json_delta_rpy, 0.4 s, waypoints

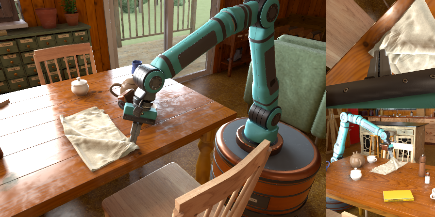R 849 214 811, 31 10 -94, 93 -23 28, 1. Camera 979 909 1331, -29 -82 -49, -94 33 0

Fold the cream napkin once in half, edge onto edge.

{"arm": {"position": {"x": -8.7, "y": -2.8, "z": -27.5}, "rotation": {"roll": 1.5, "pitch": 0.1, "yaw": -5.2}, "grip": 0.23}}
